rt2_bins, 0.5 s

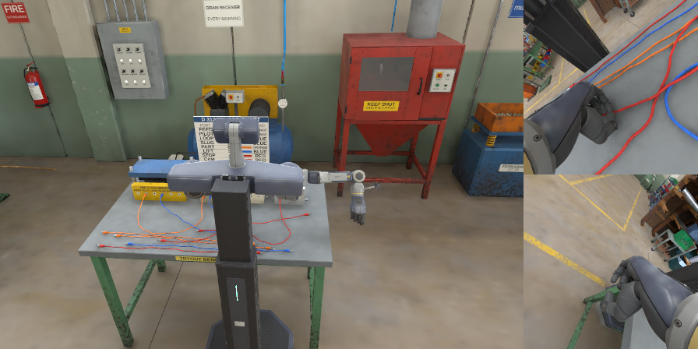R 278 -574 77, 0 -2 -100, -100 -1 0, 9, tips 17 30 106, 18 64 107, 6 43 74, -10 40 66, -22 39 59. L 237 49 -5, 0 2 -100, 100 7 0, 0, tips 18 -40 106, 20 -52 107, 7 -45 63, -10 -43 56, -22 -42 51. Base. Camera -1208 -265 1232, 85 11 -51, 11 -99 -3

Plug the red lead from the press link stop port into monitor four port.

0 128 128 128 128 128 128 231 128 128 128 128 128 128 128 128 128 128 128 128 128 128 128 128 128 128 128 128 128 255 128 128 128 128 128 128 128 128 128 128 128 128 128 128 128 128 128 128
